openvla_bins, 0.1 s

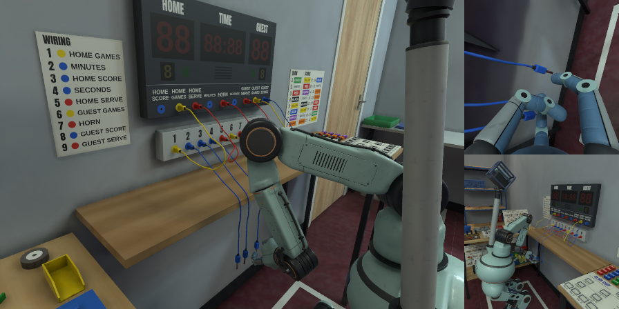R 105 340 932, -30 21 93, 11 98 -19, 38, tips 0 28 102, 23 13 146, -23 13 147. Base. Camera 1262, 5 -95 -32

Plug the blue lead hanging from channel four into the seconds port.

128 128 128 128 128 128 68 128 128 128 128 128 128 128 128 128 128 128 128
